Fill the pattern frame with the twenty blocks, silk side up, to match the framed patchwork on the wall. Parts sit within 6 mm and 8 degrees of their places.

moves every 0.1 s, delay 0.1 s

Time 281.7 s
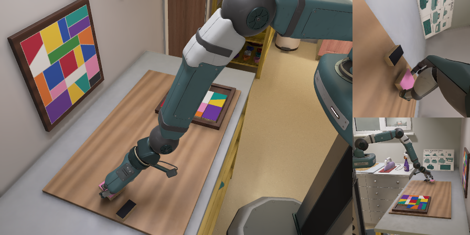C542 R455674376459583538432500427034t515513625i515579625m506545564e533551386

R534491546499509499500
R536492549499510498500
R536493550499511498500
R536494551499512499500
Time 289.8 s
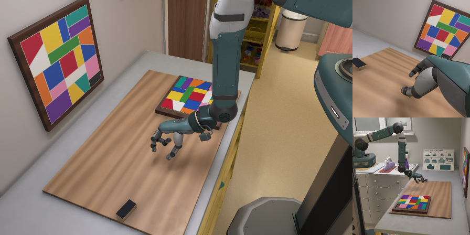C542 R487668398466589471412480542021t515522624i515572625m506544574e535539406

R470506447485500500500
R471507448485501499500
R472508451486501499500
R475507457488501499500
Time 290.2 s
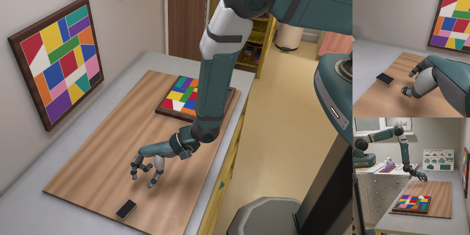C542 R474671374467581452412491546021t515522624i515572625m506544574e534545393

R481506466491501499500
R487505477494501499500
R492504486496501499500
R496502493
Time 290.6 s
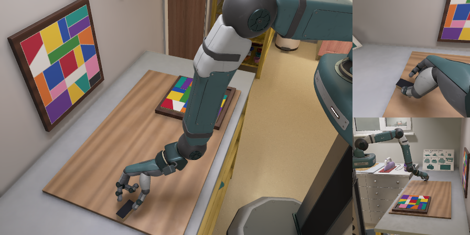C542 R467673361467575442412499548021t515522624i515572625m506544574e533551385

hold
R500500500
hold
hold
R501504501
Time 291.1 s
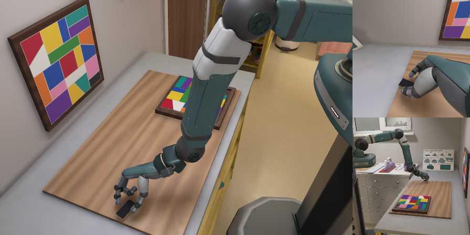C542 R466674359468574442412500548021t515522624i515572625m506544574e533552384

R501507501
R500509501
R500508501
R500504500
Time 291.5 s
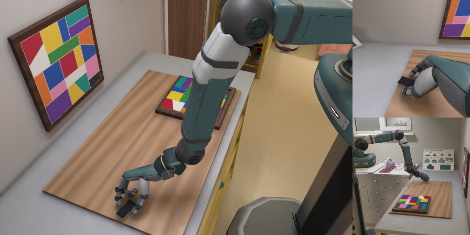C542 R466677360468575442412500548021t515522624i515572625m506544574e533555384

R500501500
hold
Rt500505500i500495500
hold
Rt500505500
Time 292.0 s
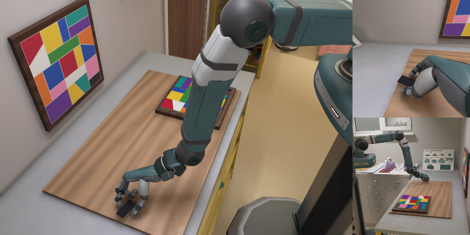C542 R466677360468575442412500548020t515523624i515571625m506544574e533556384

Rt500504500i500495500
Rt500504500i500495500
Rt499500500i500499500
Rt500504499i500496499m500500499
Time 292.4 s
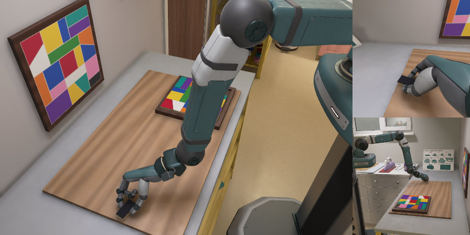C542 R466677360468575442412500548013t515527625i515567626m506544574e533556384

Rt500506498i500494498m500500497
Ri501494498
Rt501507498i501493498m500500497
Rm500500497
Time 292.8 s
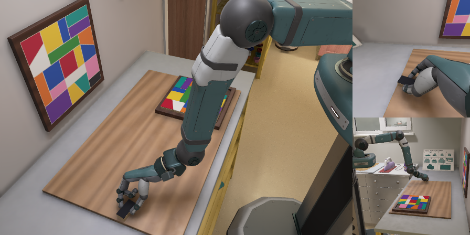C542 R466677360468575442412500548012t515528624i515566625m507544572e533556384

Rm500500497
Rm500500497
R500500500
R500500500502499499500t500507499m500500497
R499500499504497497500
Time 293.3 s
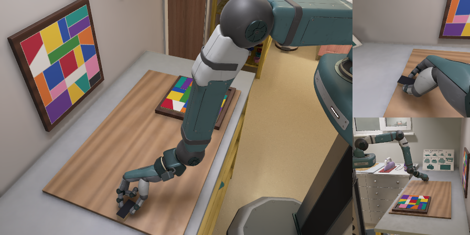C542 R466677360468575442412500548012t515528624i515566625m507544568e533556384

R499499499508494496500
R498498499511491495500m500501498
R498499498513490494500
R498499498513488494500
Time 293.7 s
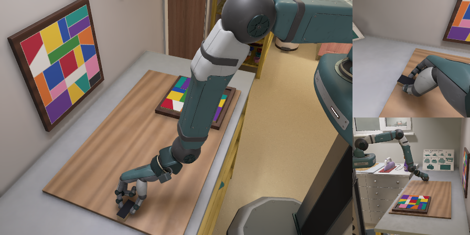C542 R466677360476582448409499541012t515528624i515566625m507544566e533553384

R498498498513488495500
R499499498513487496500
R499499498513486497500
R499499498513486498500
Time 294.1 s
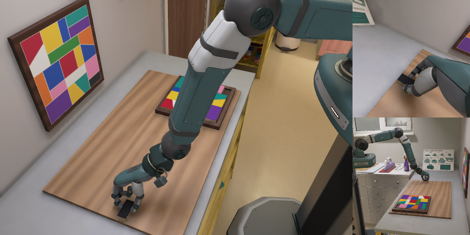C542 R466677359491593463403500523012t515528624i515566625m507545565e534550383

R499499497512486499500
R499499497512486499500
R499500498512485499500
R500500498511485500500
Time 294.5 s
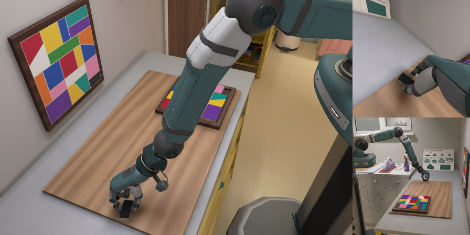C542 R466677359499598480400499502012t515528624i515566625m507545565e534548383

R501500497511485501500
R500500497511485502500
R500500498510485503500
R501500498510485503500
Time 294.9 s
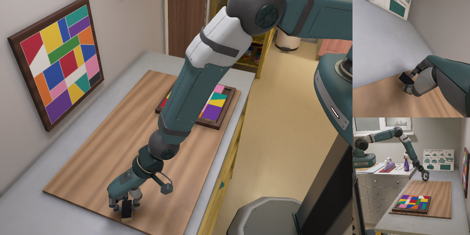C542 R466677359500600497402500478012t515528624i515566625m507545565e535548381

R501500498510485503500
R501500498510485504500
R501500498510485505500
R502500498510485506500
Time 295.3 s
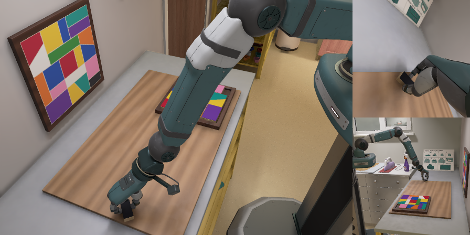C542 R466677359494599512410500457012t515528624i515566625m507545565e535548380

R502501499510485506500
R502501499510486507500
R502501499509486508500
R502501499509487508500
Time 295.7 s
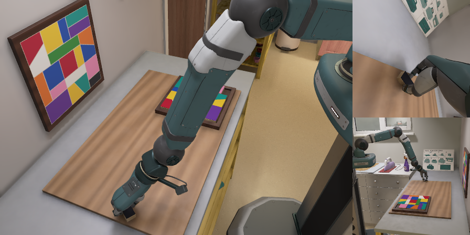C542 R466677359480595524422499437012t515528624i515566625m507545565e536548379

R503501499509487509500
R503501499509487510500
R502501500509488510500
R502501500508490510500
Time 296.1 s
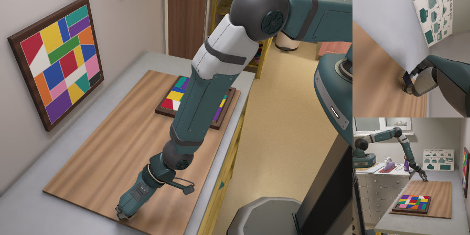C542 R466677358462587531436499423012t515528624i515566625m507545565e536549377

R502501500505493508500
R502500501504495506500
R502495502
R503490506500500501500
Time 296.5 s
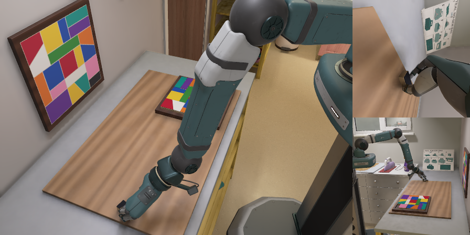C542 R467677358448578533446500416012t515528624i515566625m507545565e536551376

R511489518499503499500
R519491531499506499500
R526492542499508499500
R531493549499509498500
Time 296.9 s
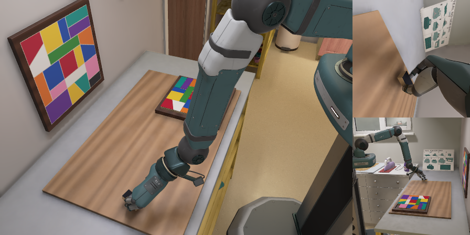C542 R471673366449579535443499418012t515528624i515566625m507545565e536545380

R532493552499510498500
R532493553499511499500
R533494554499512499500
R533495555499513498500
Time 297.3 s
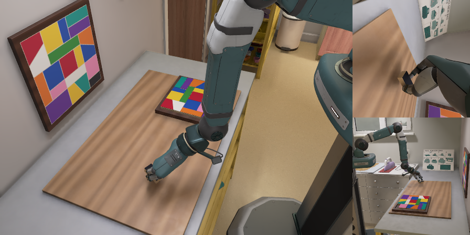C542 R485670387456580541431499427012t515528624i515566625m507545565e536538391

R532495555499514499500
R532495555499515499500
R533496555499516499500
R533496555499516499500
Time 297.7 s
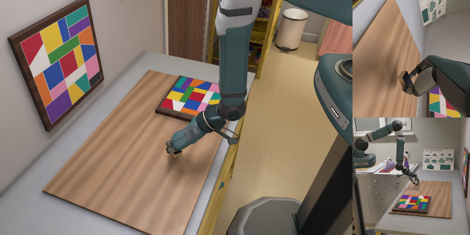C542 R500668410467582546418499443012t515528624i515566625m507545565e537535405

R533496555499517499500
R533497555499518499500
R533498555499518499500
R533498555499519499500
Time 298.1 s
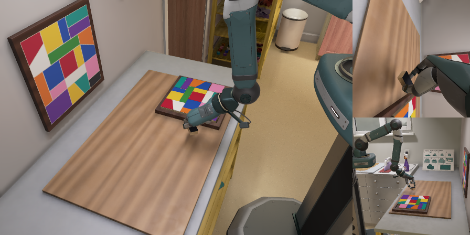C542 R515666433480584551406499465012t515528624i515566625m507545565e540533423

R533499556499519499500
R533501556499519499500
R533502556499520499500
R533503556499519500500
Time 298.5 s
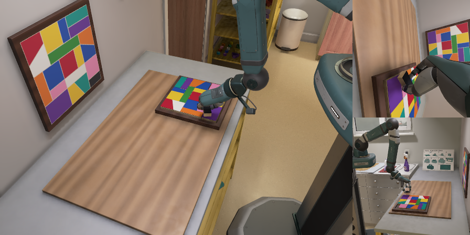C542 R529666456495585552400499493012t515528624i515566625m507545565e549532441

R533503555499519500500
R532504553499518500500
R528504546499515500500
R523504538499512499500
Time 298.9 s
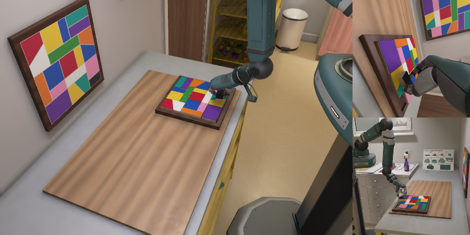C542 R543668479510586549402499520012t515528624i515566625m507545565e561533457

R516504527499508499500
R511503517500505500500
R506502509
hold
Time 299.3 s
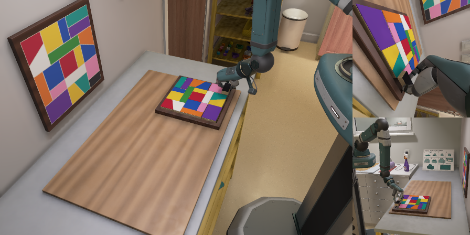C542 R550669491516587546406500533012t515528624i515566625m507545565e568533464

R500500500500500500500
hold
R500500500
R500500502502499500500
R500501502504499501500
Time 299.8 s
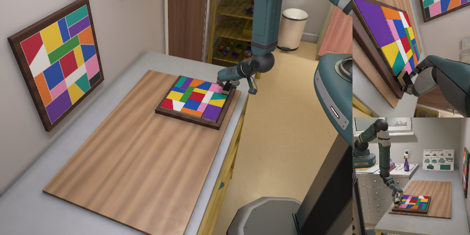C542 R551669492516587547406500534012t515528624i515566625m507545565e568534464

R500502501506500504500
R501502499507500506500
R502502498507500505500
R502503499505500504500
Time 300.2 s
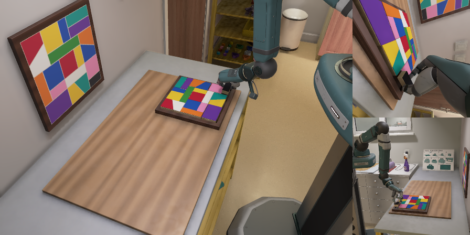C542 R551670492511583555406491533012t515528624i515566625m507545565e567538466

R501505499503500502500
R500507498501500501500
R499505499
R499503500t501506499i501496500
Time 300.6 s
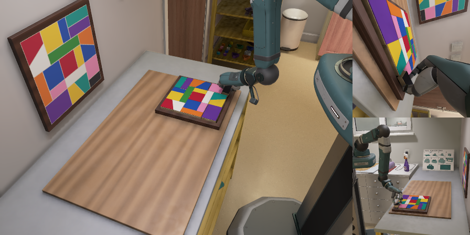C542 R551672492509581557406487533012t515528624i515566625m507545565e566543467

Rt500502500i500499500
Rt500499500i500501500
Rt500496500i500502499
Rt500495500i500504500
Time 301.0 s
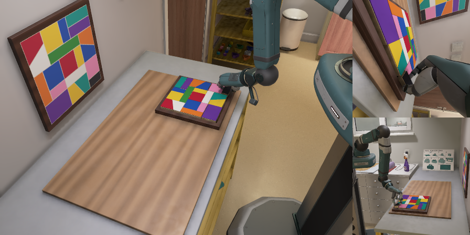C542 R551673492509581557406487533014t515527625i515567625m507545565e566544467

Ri500504500
Rt500496500i500502500m500499503
Rt500498500i500501500m500499506
Rm500499507
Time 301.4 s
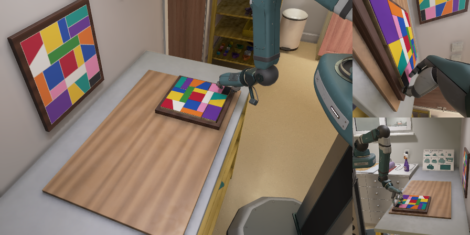C542 R551673492509581557406487533020t515522625i515571625m507544566e566544467

Ri500501500m500500506
Rm500500504
hold
hold
R500495500
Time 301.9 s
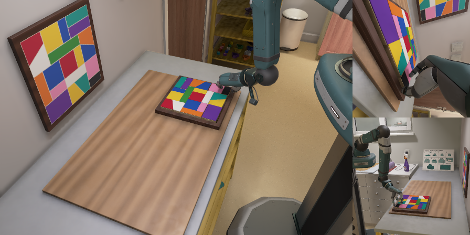C542 R551673492509581557406487533021t515522625i515572625m507544573e566544467

R500488500
R500478500
R499469501t501494500i500506500m500500501
R497462504t500482500i500518500
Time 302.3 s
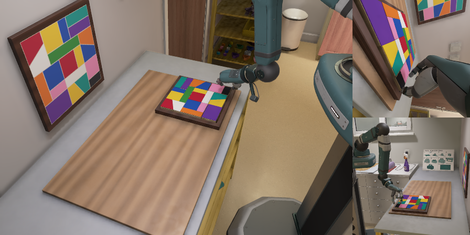C542 R551667492509581557406487533021t515522625i515572625m507544573e567539466

R495459507t500471500i500528500
R493463510t500474499i500525499
R492471512t500481497i500516498
R494482511i500508498
